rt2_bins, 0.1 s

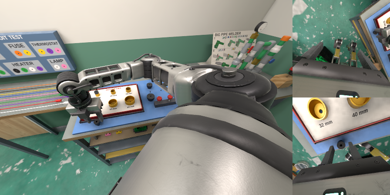R 423 -118 818, 0 0 -100, -72 -70 0, 45. L 360 136 1057, 0 0 -100, 0 -100 0, 110. Base. Head -53 46. Camera 88 -65 1215, 42 -56 -72, -80 -60 0

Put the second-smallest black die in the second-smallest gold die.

0 128 128 125 128 128 128 150 128 128 128 128 128 128 0 128 128 128 128 128
